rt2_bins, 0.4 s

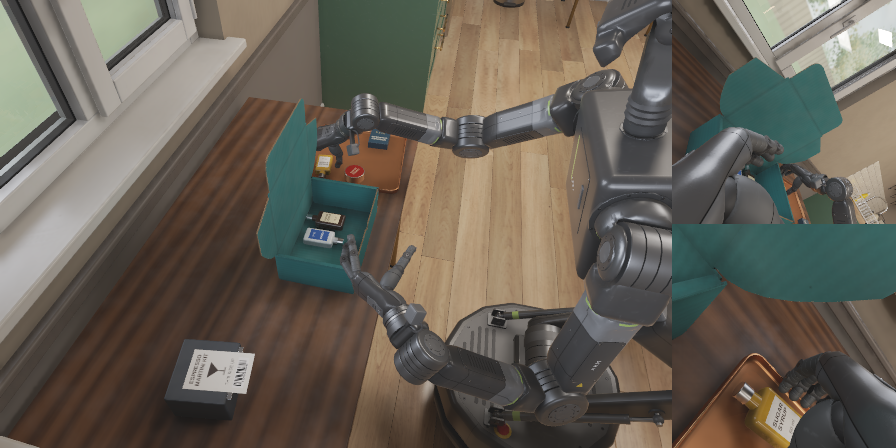R 688 -232 747, 7 -20 -98, 99 13 4, 59, tips 15 9 124, 21 83 125, 4 83 125, -12 81 121, -27 83 110. L 459 173 906, 1 -99 13, -100 0 3, 96, tips 15 12 123, 21 -106 124, 4 -106 125, -13 -107 122, -28 -104 102. Base. Camera 387 760 1590, 18 -66 -73, -97 -25 -2

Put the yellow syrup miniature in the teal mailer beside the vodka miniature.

0 128 128 124 128 128 128 187 128 138 128 128 120 128 128 121 128 128 122 128 128 123 128 128 128 128 128 128 128 0 128 128 128 128 128 128 128 128 128 128 128 128 128 128 128 128 128 128
